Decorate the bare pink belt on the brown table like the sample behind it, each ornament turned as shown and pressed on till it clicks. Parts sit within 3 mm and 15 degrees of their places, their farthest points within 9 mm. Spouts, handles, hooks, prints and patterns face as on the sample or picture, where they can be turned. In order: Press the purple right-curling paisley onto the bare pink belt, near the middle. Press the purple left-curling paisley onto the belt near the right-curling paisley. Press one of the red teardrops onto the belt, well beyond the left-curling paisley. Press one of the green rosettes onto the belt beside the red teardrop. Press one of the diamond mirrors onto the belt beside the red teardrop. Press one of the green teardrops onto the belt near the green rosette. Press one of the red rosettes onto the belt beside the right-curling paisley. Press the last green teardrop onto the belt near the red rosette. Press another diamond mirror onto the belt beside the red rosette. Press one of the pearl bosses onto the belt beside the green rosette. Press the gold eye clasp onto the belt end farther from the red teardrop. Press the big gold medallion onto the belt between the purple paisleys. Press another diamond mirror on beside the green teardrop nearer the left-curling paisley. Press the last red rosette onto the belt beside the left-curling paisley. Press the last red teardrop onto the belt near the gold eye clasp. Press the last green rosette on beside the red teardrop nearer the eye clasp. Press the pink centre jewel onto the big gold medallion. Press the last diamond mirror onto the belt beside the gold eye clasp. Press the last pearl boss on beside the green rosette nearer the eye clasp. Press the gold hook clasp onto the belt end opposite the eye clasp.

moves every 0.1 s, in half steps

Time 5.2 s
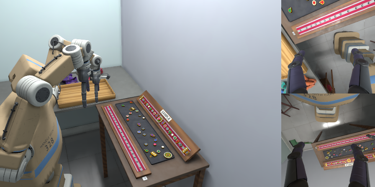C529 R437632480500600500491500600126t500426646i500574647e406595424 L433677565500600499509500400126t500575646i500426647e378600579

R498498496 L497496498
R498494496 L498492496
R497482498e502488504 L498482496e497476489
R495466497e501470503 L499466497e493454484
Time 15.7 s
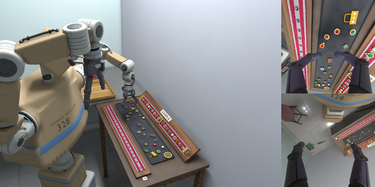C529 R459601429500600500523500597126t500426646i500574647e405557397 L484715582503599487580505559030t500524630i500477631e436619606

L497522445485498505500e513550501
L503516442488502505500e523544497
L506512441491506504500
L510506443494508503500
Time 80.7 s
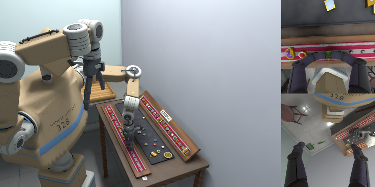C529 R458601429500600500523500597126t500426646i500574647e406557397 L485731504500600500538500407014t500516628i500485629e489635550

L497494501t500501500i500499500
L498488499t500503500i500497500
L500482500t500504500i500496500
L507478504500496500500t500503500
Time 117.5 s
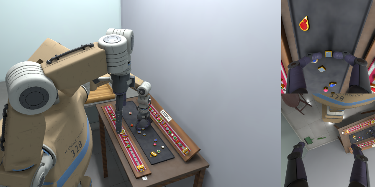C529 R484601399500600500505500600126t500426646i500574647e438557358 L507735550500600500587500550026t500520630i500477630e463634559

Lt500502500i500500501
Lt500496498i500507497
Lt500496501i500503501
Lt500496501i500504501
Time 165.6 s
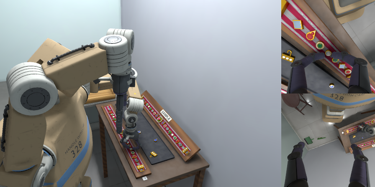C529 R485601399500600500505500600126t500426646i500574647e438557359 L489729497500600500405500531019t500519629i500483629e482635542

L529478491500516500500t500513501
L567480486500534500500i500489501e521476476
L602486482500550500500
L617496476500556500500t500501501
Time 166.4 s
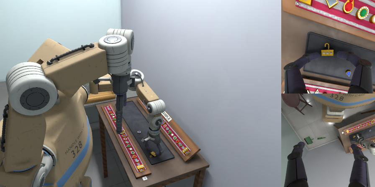C529 R485601399500600500505500600126t500426646i500574647e438557359 L521731491500600500434500575044t500531631i500470630e491632527

L510520503
L503510505501500498500
hold
hold
hold
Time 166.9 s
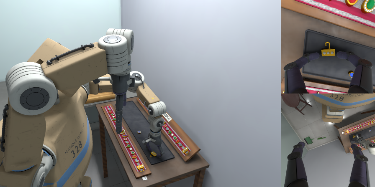C529 R484601399500600500505500600126t500426646i500574647e438557359 L522733492500600500435500576044t500530630i500470630e492634526

L496504499t500494500i500505500
L494508500500502500500
L494506500
Lt500497500i500504500
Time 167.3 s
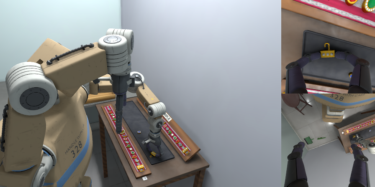C529 R484601399500600500505500600126t500426646i500574647e438557359 L521734492500600500435500576034t500525630i500474630e492635526

Lt500498500i500504500
Lt500503500i500504500
Lt500499499i500506498
Li500504499
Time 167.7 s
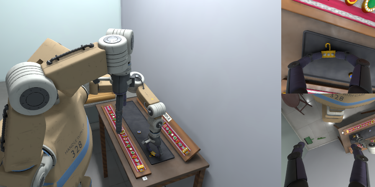C529 R484601399500600500505500600126t500426646i500574647e438557359 L521735492500600500435500576031t500526630i500478630e492635526

L498496499t500495499i500505498
L498492499i500506498
L498482499t500494498i500507497
L497470500t500493498i500509497
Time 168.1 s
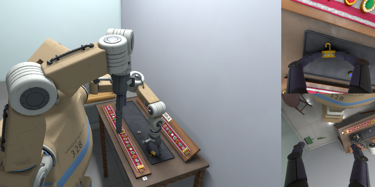C529 R485601399500600500505500600126t500426646i500574647e438557359 L521733492500600500435500576030t500525630i500478630e492634526

L491458508500504500500t500493497i500510496e497472513
L482454521500512500500t500492497i500511496e491466526
L463460550500524500500t500492496i500512494e473466553
L445472577500534500500t500491496i500513494
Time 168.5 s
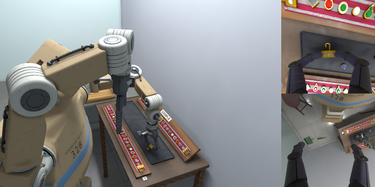C529 R485601399500600500505500600126t500426646i500574647e438557358 L518725497500600500442500582030t500524631i500478631e488628533

L433484598500544500500i500514494
L422494610502550501500t500490495i500515493
L420496613502552501500
L420498613502552501500t500489495i500516492
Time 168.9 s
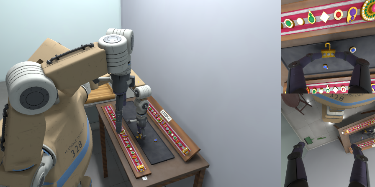C529 R484601399500600500505500600126t500426646i500574647e438557359 L501724522501600500477500597030t500524631i500478631e472626553

L421498611502554501500
L420498613502554501500
L420498613502554501500t500490495i500515493
L421496614502554501500
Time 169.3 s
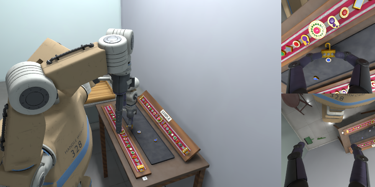C529 R484601399500600500505500600126t500426646i500574647e438557358 L485724545500600500514500599030t500524631i500478631e447628567

L421496611502552501500
L420498613502554501500
L420498613502554501500
L423496613503552500500i500514493
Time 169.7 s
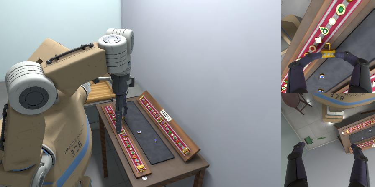C529 R484601399500600500505500600126t500426646i500574647e438557358 L471724566500600499546501589030t500524631i500478631e423632570

L421496614503552500500
L423498613503554500500
L423498613503554500500
L423496613503554500500
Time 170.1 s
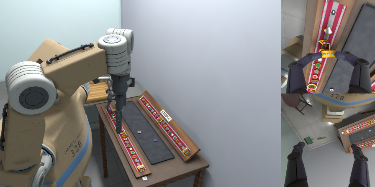C529 R484601399500600500505500600126t500426646i500574647e438557358 L453724593500600499578500563030t500524631i500478631e412631569

L430498604503548500500
L438502592503542500500
L457506566503532500500
L475508539503520500500
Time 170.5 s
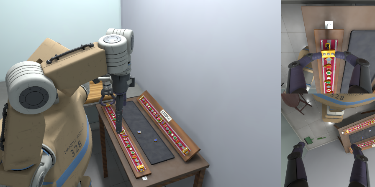C529 R484601399500600500505500600126t500426646i500574647e438557358 L442725610501600499592500540030t500524631i500478631e415629569

L491510516
L496508505
L500502497502500501500
hold
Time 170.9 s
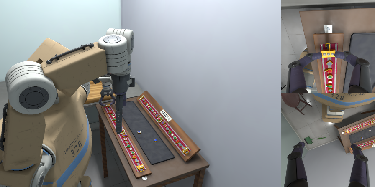C529 R484601399500600500505500600126t500426646i500574647e438557358 L441727611500600500592500538030t500524631i500478631e417630570

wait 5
L500496497
hold
hold
hold
L498502499
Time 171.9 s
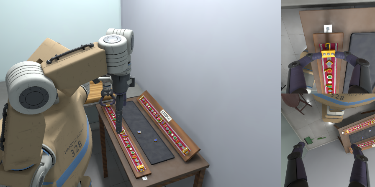C529 R484601399500600500505500600126t500426646i500574647e438557358 L441727611500600500592500538030t500524631i500478631e417630570

L498506499
L498508499
L500508497
L500508497
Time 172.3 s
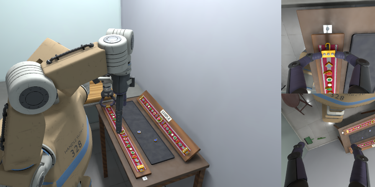C529 R484601399500600500505500600126t500426646i500574647e438557358 L442730611500600500592500538030t500524631i500478631e418630570

L498508496
L497512497
L498518496i500516493
L498516496t500488495i500518492
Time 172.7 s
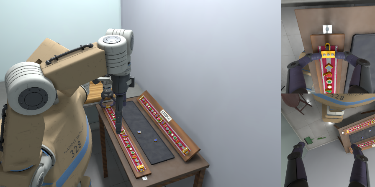C529 R484601399500600500505500600126t500426646i500574647e438557358 L442731611500600500592500538031t500524629i500477629e420631570

Lt500484494i500524489
Lt500482493i500526488
Li500527487
Lt500486495i500521491
L497504497t500495499i500508498
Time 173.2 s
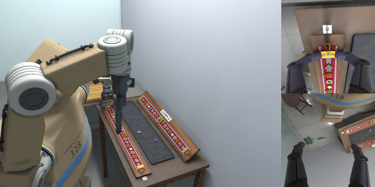C529 R484601399500600500505500600126t500426646i500574647e439557359 L442731611500600500592500538031t500525628i500477628e420631570

L497494497t500501500i500500501
L498482499t500503500i500497500
L498466499t500506500i500495500
L497434495t500506501i500493501
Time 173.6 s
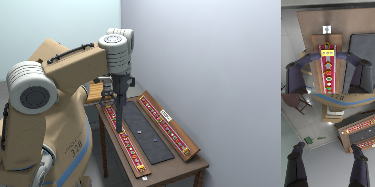C529 R485601400500600500505500600126t500426646i500574647e438557358 L442729612500600500592500538035t500527628i500475629e419630570

L495406493
L497394495t500502501
L497400497t500501501i500498501e490458497
L497424497e497462497
